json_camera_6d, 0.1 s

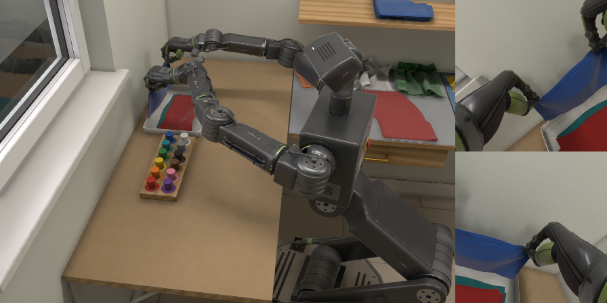R -235 -355 2017, -48 58 66, -80 -59 -6, 0, tips 13 46 121, 23 44 123, 5 57 124, -10 43 56, -22 42 51. L -270 -231 1867, -43 55 72, 81 58 4, 0, tips 13 -40 123, 25 -44 124, 6 -53 123, -11 -43 56, -22 -42 51. Base. Camera 1141, -1 -78 -62
{"right": {"position": [-0.235, -0.355, 2.017], "rotation": [-0.356, 0.555, -0.751, -0.804, -0.592, -0.056], "gripper": 0.000, "thumb": [0.013, 0.046, 0.121], "index": [0.023, 0.044, 0.123], "middle": [0.005, 0.057, 0.124], "ring": [-0.010, 0.043, 0.056], "little": [-0.022, 0.042, 0.051]}, "left": {"position": [-0.270, -0.231, 1.867], "rotation": [0.399, -0.597, 0.696, 0.811, 0.584, 0.036], "gripper": 0.000, "thumb": [0.013, -0.040, 0.123], "index": [0.025, -0.044, 0.124], "middle": [0.006, -0.053, 0.123], "ring": [-0.011, -0.043, 0.056], "little": [-0.022, -0.042, 0.051]}, "base": [0.000, 0.000, 0.000]}

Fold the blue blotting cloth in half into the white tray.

{"right": {"position": [-0.232, -0.355, 2.016], "rotation": [-0.357, 0.555, -0.751, -0.804, -0.592, -0.056], "gripper": 0.000, "thumb": [0.018, 0.062, 0.113], "index": [0.019, 0.034, 0.118], "middle": [0.005, 0.048, 0.120], "ring": [-0.010, 0.043, 0.056], "little": [-0.021, 0.041, 0.052]}, "left": {"position": [-0.267, -0.231, 1.866], "rotation": [0.399, -0.598, 0.695, 0.811, 0.583, 0.036], "gripper": 0.000, "thumb": [0.018, -0.063, 0.113], "index": [0.019, -0.035, 0.119], "middle": [0.005, -0.046, 0.119], "ring": [-0.011, -0.043, 0.055], "little": [-0.021, -0.041, 0.051]}, "base": [0.000, 0.000, 0.000]}
